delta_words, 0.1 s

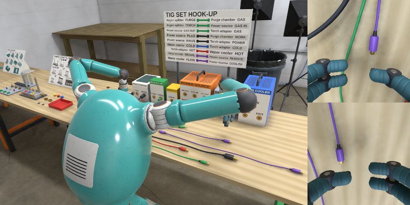R 363 669 1028, 11 99 -5, 50 -1 86, 22, tips 0 -18 126, 12 21 129, -12 21 129. L -255 687 1363, -10 99 7, -50 0 -87, 29, tips 0 23 128, 12 -22 129, -12 -23 129. Base. Camera 762, -3 44 90, 100 7 0

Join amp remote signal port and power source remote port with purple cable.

R left 3 down 29 near 28 tipaway 0 open 9t500493503i500503502m500503502 L left 27 down 35 near 13 tipaway 0 open 4t500503501i500498501m500499501
